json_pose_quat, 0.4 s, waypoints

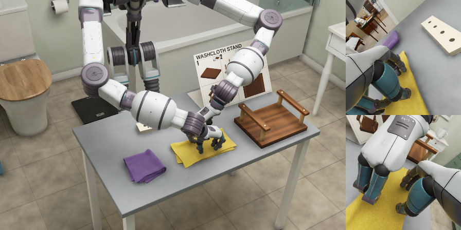R 685 144 838, -9 -1 -100, -16 99 0, 49, tips 21 23 153, 33 93 154, 9 93 155. L 603 135 840, 7 1 -100, -17 98 0, 50, tips 21 -23 153, 33 -93 155, 9 -93 154. Base. Camera 1981 -495 2221, -72 26 -64, 32 95 2
{"right": {"position": [0.685, 0.144, 0.838], "rotation": [0.046, 0.082, -0.996, 0.002], "gripper": 0.049, "thumb": [0.021, 0.023, 0.153], "index": [0.033, 0.093, 0.154], "middle": [0.009, 0.093, 0.155]}, "left": {"position": [0.603, 0.135, 0.840], "rotation": [0.035, -0.087, 0.996, 0.003], "gripper": 0.050, "thumb": [0.021, -0.023, 0.153], "index": [0.033, -0.093, 0.155], "middle": [0.009, -0.093, 0.154]}, "base": [0.000, 0.000, 0.000]}

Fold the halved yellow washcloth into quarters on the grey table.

{"right": {"position": [0.684, 0.146, 0.829], "rotation": [0.042, 0.077, -0.996, 0.005]}, "left": {"position": [0.602, 0.139, 0.831], "rotation": [0.038, -0.087, 0.996, 0.007], "thumb": [0.022, -0.023, 0.153]}}
